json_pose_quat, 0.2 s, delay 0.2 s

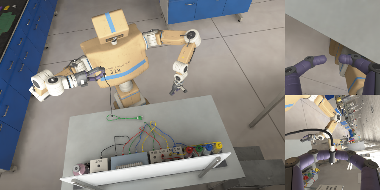R 340 -146 669, -9 96 -26, 36 27 89, 6, tips 0 -12 129, 0 11 129. L 338 295 171, -13 -3 -99, 24 -97 0, 21, tips 0 19 130, 0 -19 131. Base. Camera 970 -183 1312, -53 18 -83, 44 89 -9
{"right": {"position": [0.340, -0.146, 0.669], "rotation": [0.147, -0.117, -0.784, -0.592], "gripper": 0.006, "thumb": [0.000, -0.012, 0.129], "index": [0.000, 0.011, 0.129]}, "left": {"position": [0.338, 0.295, 0.171], "rotation": [0.009, 0.990, 0.120, -0.068], "gripper": 0.021, "thumb": [0.000, 0.019, 0.130], "index": [0.000, -0.019, 0.131]}, "base": [0.000, 0.000, 0.000]}

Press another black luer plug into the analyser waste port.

{"right": {"position": [0.337, -0.147, 0.670], "gripper": 0.000, "thumb": [0.000, 0.006, 0.116], "index": [0.000, -0.017, 0.109]}, "left": {"position": [0.337, 0.294, 0.172], "gripper": 0.022, "thumb": [0.000, 0.020, 0.130]}}
